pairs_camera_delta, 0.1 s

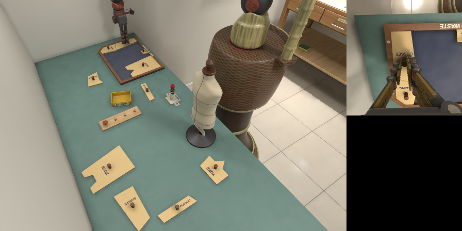R -322 -500 1527, 1 67 75, 54 62 -57, 12. Base. Camera 852, -1 -66 -75

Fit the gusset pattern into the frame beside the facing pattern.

position x=+0 y=+0 z=+1 rotation rx=+0.0 ry=+0.0 rz=+0.0 grip=+12 | base forward=+0 left=+0 turn_left=+0.0
